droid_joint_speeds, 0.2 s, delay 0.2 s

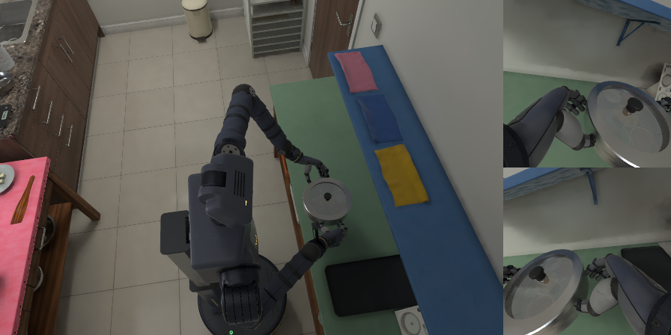R joints -2 1 -36 104 2 -43 61, 451 100 998, 11 75 -65, 99 -14 0, 51, tips 16 15 124, 22 79 126, 4 81 125, -13 83 122, -28 85 109. L joints 71 76 -128 101 80 22 53, 445 310 993, 16 -74 -65, -98 -21 0, 57, tips 7 -13 124, 18 -89 125, 4 -80 125, -12 -78 122, -28 -79 110. Torso joints 903. Base. Camera 136 -385 2378, 1 51 -86, 99 -12 -6

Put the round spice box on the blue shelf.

[-0.04, -0.09, -0.03, 0.00, -0.11, -0.03, 0.01, 0.63, -0.002, -0.005, -0.001, 0.000, 0.005, 0.002, 0.000, 0.000, 0.000, 0.000, 0.000, 0.000, 0.000, 0.000, 0.000, 0.05, 0.08, -0.01, 0.04, -0.12, -0.04, 0.09, 0.57, 0.000, 0.000, 0.000, 0.000, 0.000, 0.000, 0.000, 0.000, 0.000, 0.000, 0.000, 0.000, 0.000, 0.000, 0.000, 0.000, 0.000, 0.000, 0.00]
